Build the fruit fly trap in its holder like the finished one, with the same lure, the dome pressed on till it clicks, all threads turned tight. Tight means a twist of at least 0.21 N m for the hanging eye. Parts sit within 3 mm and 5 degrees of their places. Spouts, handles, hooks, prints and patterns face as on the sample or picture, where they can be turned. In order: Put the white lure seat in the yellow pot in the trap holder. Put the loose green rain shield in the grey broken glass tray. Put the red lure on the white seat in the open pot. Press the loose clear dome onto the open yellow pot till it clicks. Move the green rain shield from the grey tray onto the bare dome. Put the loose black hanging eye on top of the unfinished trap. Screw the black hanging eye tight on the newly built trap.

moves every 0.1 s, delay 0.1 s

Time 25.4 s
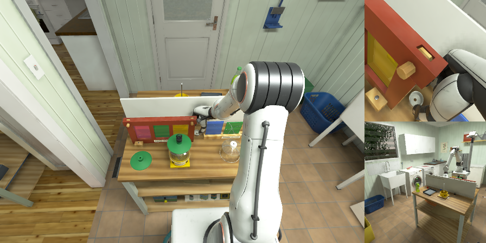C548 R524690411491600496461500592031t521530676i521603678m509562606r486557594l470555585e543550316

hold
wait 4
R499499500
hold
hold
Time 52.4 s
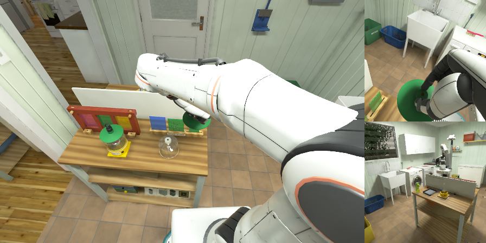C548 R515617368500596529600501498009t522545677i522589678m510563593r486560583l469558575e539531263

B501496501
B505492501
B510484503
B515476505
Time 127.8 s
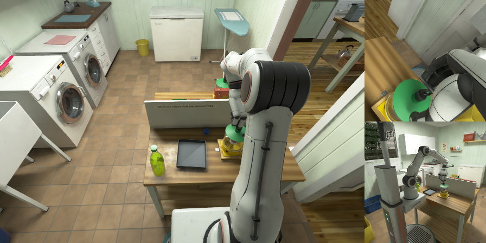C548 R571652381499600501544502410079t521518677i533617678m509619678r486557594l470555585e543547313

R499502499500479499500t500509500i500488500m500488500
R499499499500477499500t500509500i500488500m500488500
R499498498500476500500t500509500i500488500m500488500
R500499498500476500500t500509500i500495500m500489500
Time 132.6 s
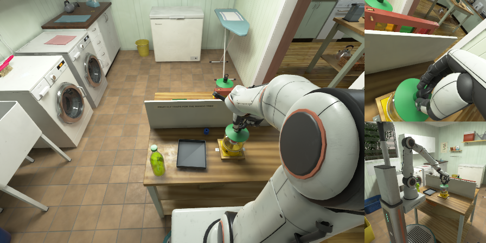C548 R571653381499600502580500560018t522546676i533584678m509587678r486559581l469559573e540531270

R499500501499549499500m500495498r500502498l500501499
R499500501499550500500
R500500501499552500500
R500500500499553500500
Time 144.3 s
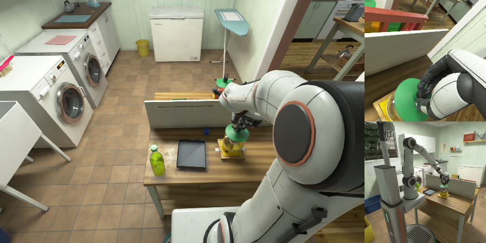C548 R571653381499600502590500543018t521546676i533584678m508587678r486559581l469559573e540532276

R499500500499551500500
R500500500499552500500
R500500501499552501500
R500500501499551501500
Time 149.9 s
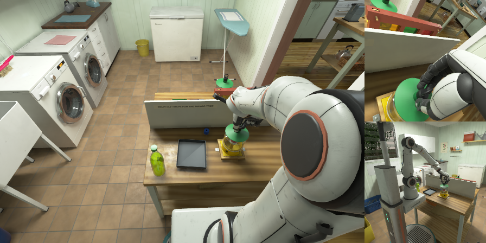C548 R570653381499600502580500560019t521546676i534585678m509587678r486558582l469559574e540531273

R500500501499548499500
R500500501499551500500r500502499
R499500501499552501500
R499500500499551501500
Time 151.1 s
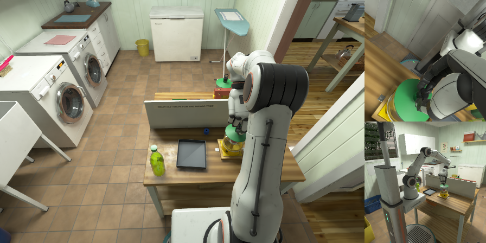C548 R571653381501600501501501400019t521546676i534585678m509587678r486560580l469559572e549553319

R501500499501552502500
R500500500502547502500t501507499i499497499m500496499
R500499500502529501500t500502500i500499500m500499500
R500498500502506501500t500499500i500501500m500501500
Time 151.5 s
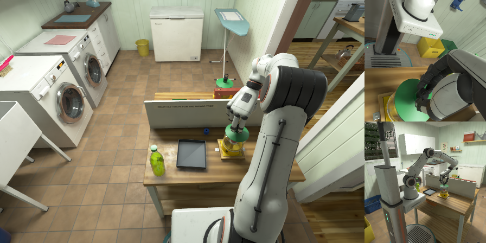C548 R571653381501600500431500428019t522546676i534585678m509587678r486560580l469559572e558554318

R499499500501479501500i500501500m500501500
R499500500501458501500t500498500i500502500m500502500
R499500500501450501500t499498500i500502500m500503500
R499499500500448500500t499495500i500507500m500506500r500499502l500499502
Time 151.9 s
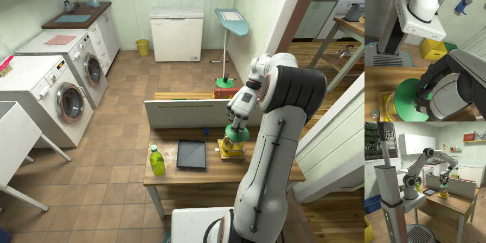C548 R571653381500600501449501414023t522544677i534587678m509589678r486560580l469559572e556554319

R499499500500446499500i499507500r500498506l500499504
R499499500500447499500t500498500i500504500r500499505l500498504
R499499499499446499500r500498509l501498507
R499498499499447498500m500500499l501498506
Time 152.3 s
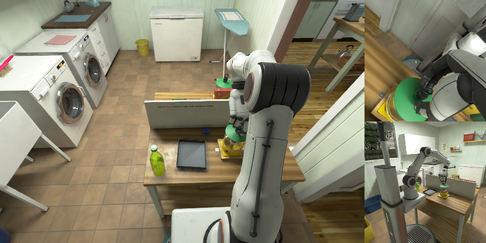C548 R570654381498600502526502403034t521539677i534595679m509594678r486559585l469558576e546550316

R499498499500447499500r500499506l500501504
R499498499500446499500r500500503l500500502
R500498498500447499500l501500502
R499498498500448499500
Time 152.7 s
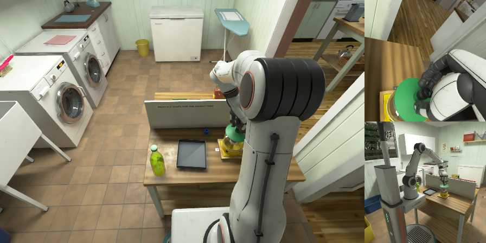C548 R570654381499600501592501460033t521539677i534594678m509594678r486557593l469556583e539538297

R499498499501449500500l501499501
R499498498501450500500l500499501
R500498497501450500500
R500499498501452500500
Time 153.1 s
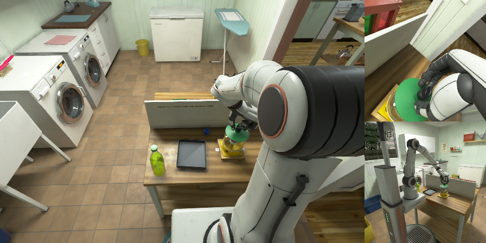C548 R570653381499600500594501535033t521539677i534594678m509594678r486557593l470555584e540532277

R500498498501462500500
R501498498501476500500
R501499499501483500500
R501499499501485500500
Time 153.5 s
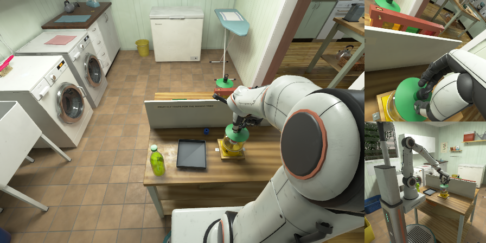C548 R570653381500600500568500573033t521539677i534594678m509594678r486557593l470555584e540531269

R500499499501486500500
R500499499501486500500
R501500499500487501500
R501499500501489501500t500504500i500494499m500497500
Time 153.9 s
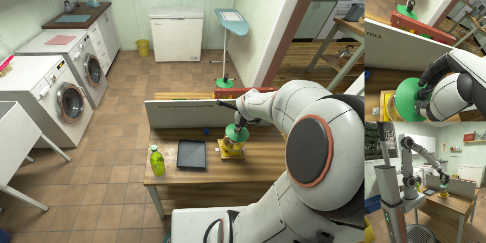C548 R570653381500600500550499587033t521539677i534594678m509594678r486557593l470555584e540531267

Rt500505500i500493499m500496500
R501500499500500500500t500505500m500496500
R500500499500502500500t500504500i499496500m500496500
Rt500499500i500496501m500496501
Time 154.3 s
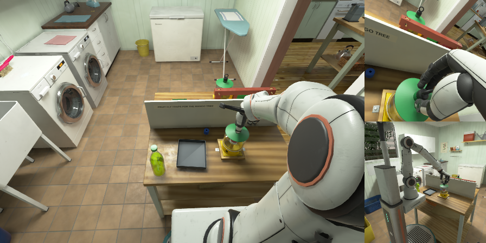C548 R571653381500600501542499591023t522544677i534588678m509590678r486557593l470555584e540531266

Ri500501500m500496500
Rt500502500i500499500m500500499
Rt500507499i499498499m500499499r500500499l501500499
Rt500508498i499496499m500498499r500500496l501501496
R500500499500502500500t500505498i499497499
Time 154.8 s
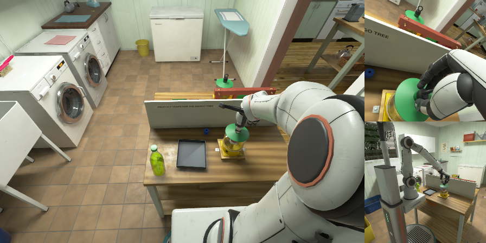C548 R571653381500600501543499590021t521544677i534587678m509588678r486557593l470555584e540531266

R500500500500508500500t500505498r500500496l501501496
R500500500500513500500t501506499i500497499m500497499r500500496l500501497
R500500500500515500500t501508499i500496499r500500496l500501497
R500500499500516500500t502509498m499496498r500501496l500501497
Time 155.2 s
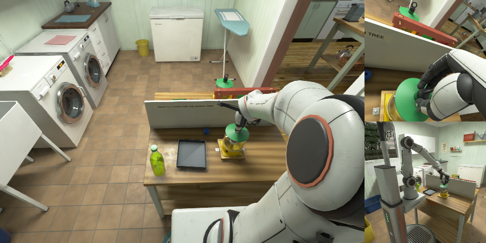C548 R571653381499600501555499584020t521545676i534586678m509588678r486557587l470557578e540531267

R500500500499516499500t502510498i499496499r500501496l500501497
R500500500499515499500m500495498r499501496l500501497
R500500500500522500500r499501497l500501497
R500500500500535500500m500496499r499501497
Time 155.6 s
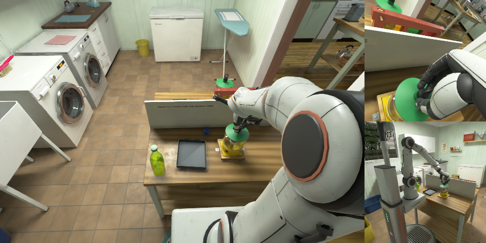C548 R570653381500600501571499570019t521546677i534586678m509588677r486558583l469558575e540531269

R500500500499545500500
R500500501499549500500t501509497i499495498r500502499l500501499
R500500501499552500500
R500500500499552500500
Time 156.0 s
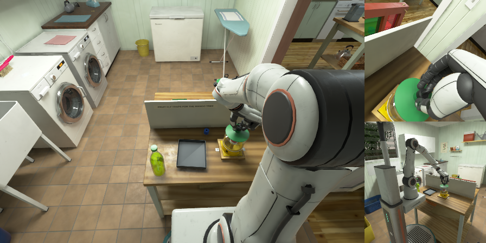C548 R570653381499600502599501515020t522546677i534586678m509588678r486559580l469559573e539533283

R500500500499552500500r500502499
R500500500499552501500
R500500500499552502500
R501500500499551502500
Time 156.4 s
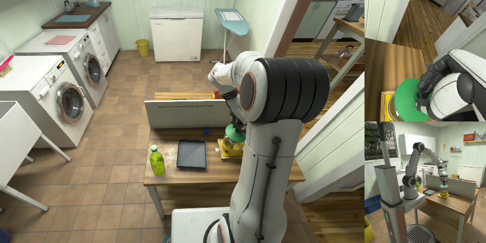C548 R570653381501600502580501440019t521546676i534586678m509588678r486561579l469560572e540542304

R501500500499551501500
R501500500500552501500
R500500500501552502500
R501500499501551502500
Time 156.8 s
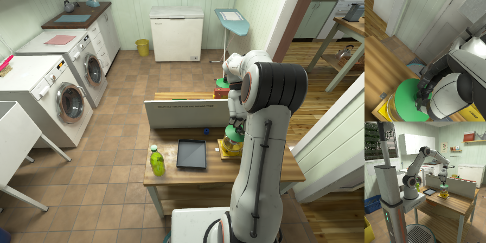C548 R571653381502600501513501401019t521546676i534586678m509588678r486562579l469560572e547552318

R501500499501552502500
R500500499501551502500
R500500499501543502500
R500499500502523502500
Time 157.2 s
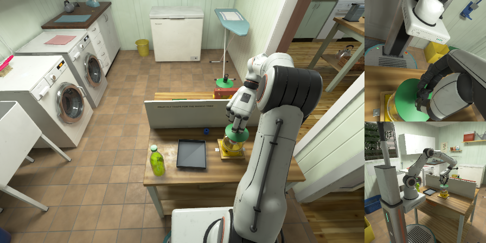C548 R571654381501600500439501420019t522546676i534586678m509588677r486562579l469560572e557554319

R500499500502507501500
hold
hold
Rt500505499i499497499m500498499
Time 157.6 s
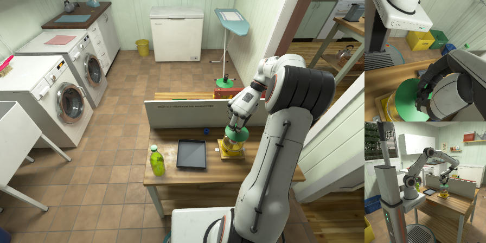C548 R571653381500600500424500435019t522546676i534586678m509587677r486562579l469560572e559553317

R500499499501496500500t500501500i500499500m500499500
R499499500501478500500t500499500i500501500m500501500
R499499500501459500500t500499500i500502500m500502500
R498499500500450500500t499498500i500502500m500502500
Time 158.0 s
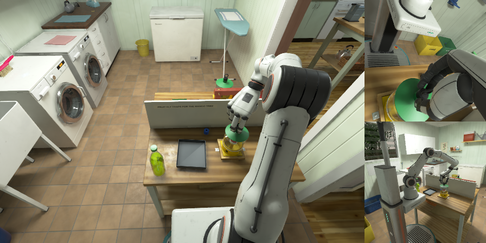C548 R571653382499600502440501420022t523544677i534588678m509588678r486562579l469560572e558553318

R499499500499449499500t499497500i500502500m500503500
R499499500499449499500t500496500i500504500m500504500r500499502l500499502
R499499500499448499500t500497500r500500505l500500504
R499499499500449499500t500498500i500503500r500499506l501498505
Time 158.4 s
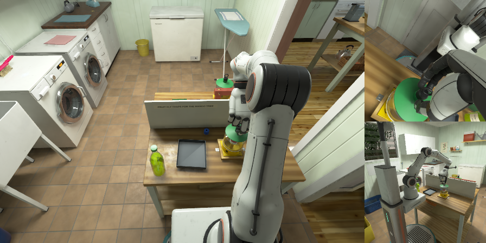C548 R570654381498600502514502401030t522541677i534592678m509592678r486561581l468559573e549552318

R499498499500450499500m500501500r500495507l502497508
R499498499500449498500r500497508l501497506
R499498499500449498500l500500502
R499498499500448499500r500500503l500500502
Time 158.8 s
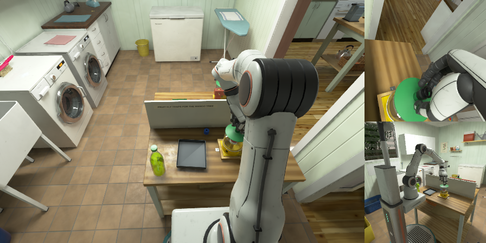C548 R570654381499600501578502438032t522540677i534593678m509594678r486557590l469556582e541544308

R500498498500449500500r500500502
R500498498501449500500
R500498498501449500500r500500501l501499502
R499498498501452500500
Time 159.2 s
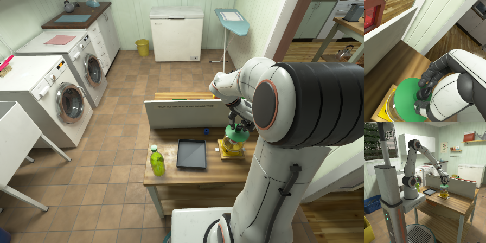C548 R570653381499600500599501510033t522539677i534594678m509594678r486557593l469556583e539535288

R500499498502452500500
R500498498502462500500
R500498498502473500500
R500499499501478500500
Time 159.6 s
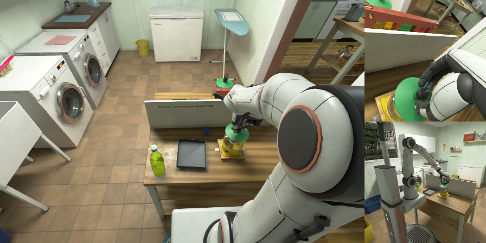C548 R570653381499600500571500570033t522539677i534594678m509594678r486557594l470555585e540531270

R500499499501480500500
R501499500501481500500t500502500i500498500m500498500
R501498500501489500500t500505500i500496500m500496500
R501499500i500496500m500496500
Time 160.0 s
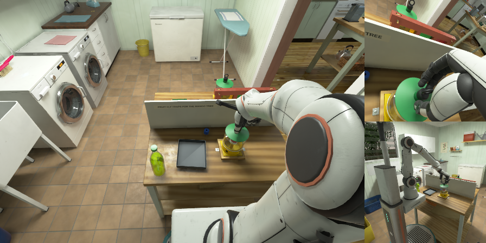C548 R571653381500600501551499586028t522542677i534592678m509592678r486557594l470555585e540531267

Rt500504500i500495500m500496500
R501501499500502500500t500504500i500495500m500496500
Rt500499500i500495500m500495500
Ri499500500m500499500
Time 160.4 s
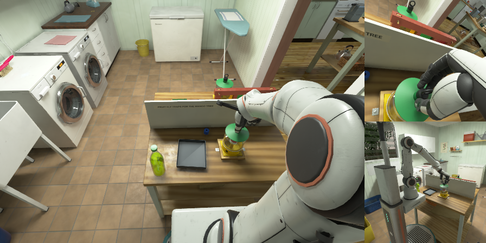C548 R571653381500600501552499585021t522545677i534587678m509588678r486557594l470555585e540531267

R500500499t500504499i499499499l500500499
Rt500509498i499497499m500498499r500501496l500501497
R500500499500501500500t500511498i499495499m500496498r500500496l501501496
R500500499500509500500m500495498r500500496l501501496
R500500499500518500500i499494498r500500496l501501496
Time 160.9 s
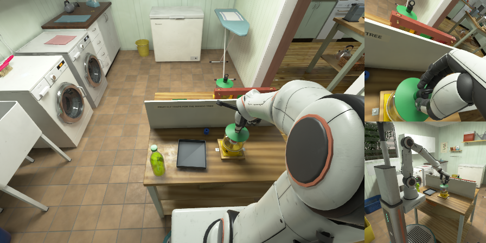C548 R571653381500600501553499585019t521546676i534586678m509587678r486558590l470556582e540531267

R500500500500523500500r499500496
R500500500500523500500r499501496l500501497
R500500500500527500500r500501496l500501497
R500500500499536500500
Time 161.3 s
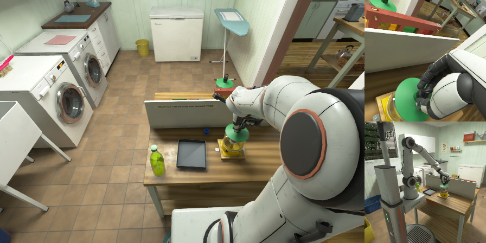C548 R570653381499600501576500565019t521546677i534586678m509587678r486558586l470557577e540531270

R500500501499543500500t501509497r500501496l500501497
R500500501499550499500
R500500501499553500500
R500500501499553500500t502510498i499495499r499502498l500501499
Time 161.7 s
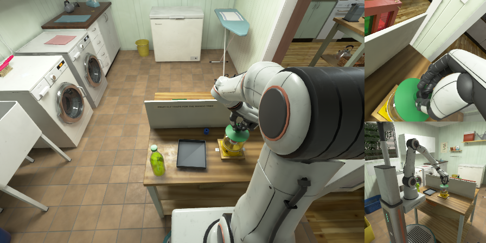C548 R571653381500600502600500506019t521546676i534586678m509587678r486559581l469559574e539534286

R500500500499550501500
R499500500499530501500
R499500500499511501500
Rt504509498m499494498r500501499
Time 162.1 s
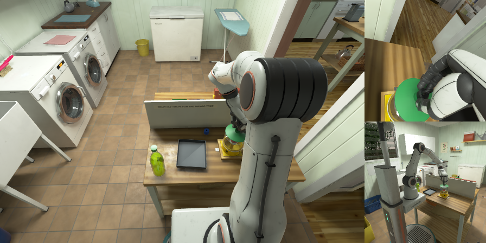C548 R570654381500600502582501443019t519547676i534586678m509588678r485560580l469560573e539541303

hold
R500500499499504501500
R501500499500523501500
R501501499500543500500
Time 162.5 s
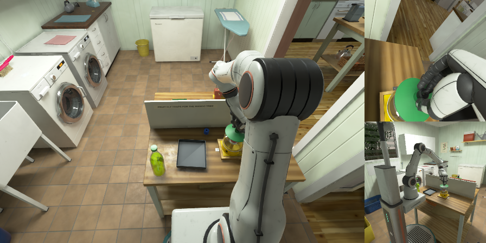C548 R570653381500600501580501440019t520546677i534586678m509588678r486561579l469560573e540542305

R501501500500552500500t505509497
R500501499500551501500
R500500499500532501500t508510498
R500500499500512501500
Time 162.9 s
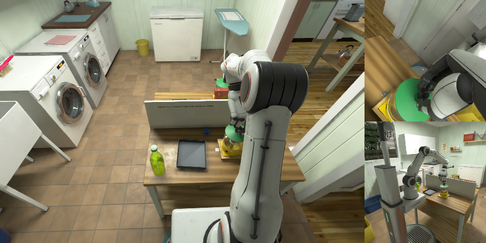C548 R571654381501600501524501403019t517546676i534585678m509589678r486561579l469560572e546551317

hold
R499500499500501501500
hold
hold
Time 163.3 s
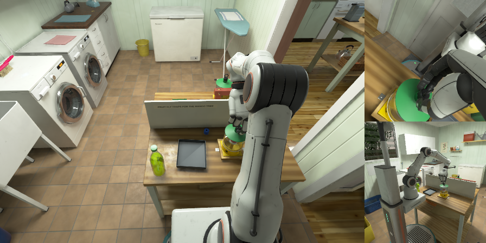C548 R571653382500600501514501401018t519546676i533584678m509589678r486561579l469560572e547552318

Rt506507498i499498499m500494498
R499500499501497500500t502502500i500499500m500498500
R499500499501483500500t500499500i500501500m500501500
R498499499500468500500t500499500i500501500m500501500
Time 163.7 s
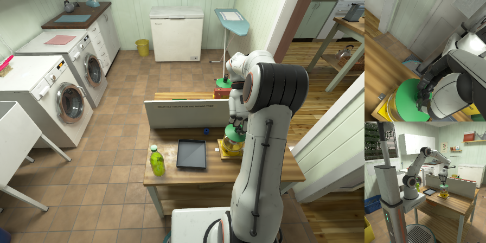C548 R571653381500600501519501402020t519545677i534584678m509589679r486561579l469560572e547552318

R498499499500461500500t500498500i500502500m500502500
R498499499500460500500t499498500i500502500m500503500
R499499499500459500500t499495500i500506500m500506500r500499502l500499502
R499499499501459500500t501495500i500507500m500503500l500500504
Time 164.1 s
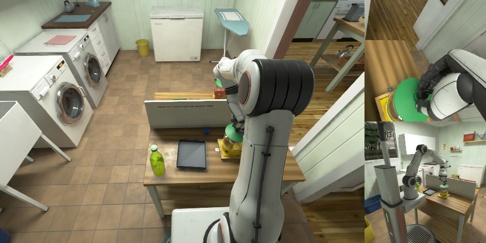C548 R570654381499600501569501428025t519543677i534588678m509592678r486561579l469560573e541545310

R500498499501459499500t502497500i500505500r500497508l501498505
R500498499501463499500r500498506l502497508
R499498499500477500500l502497505
R499498499500491500500r500498505l501498504
